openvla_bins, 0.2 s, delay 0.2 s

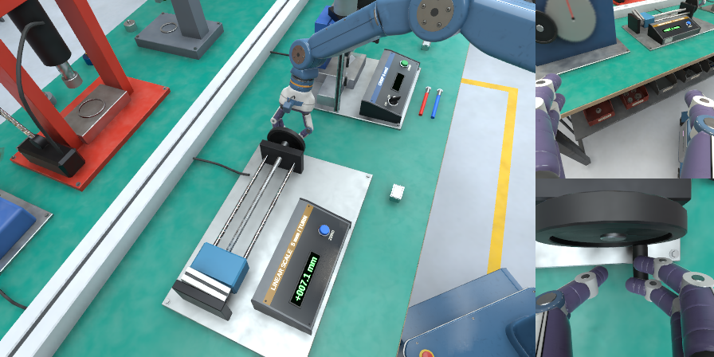R 59 -119 974, -17 78 60, -91 -36 21, 22, tips 0 -27 146, 12 17 144, -12 8 140. L 234 594 222, -54 -32 78, 80 -48 36, 126, tips 0 75 145, 12 -74 147, -12 -74 147. Camera 772, -9 -58 -81

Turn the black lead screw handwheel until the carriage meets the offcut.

131 127 126 128 128 128 136 128 128 128 128 129 128 128 129 128 130 127 127 128 128 128 255 128 128 128 128 128 128 128 128 128
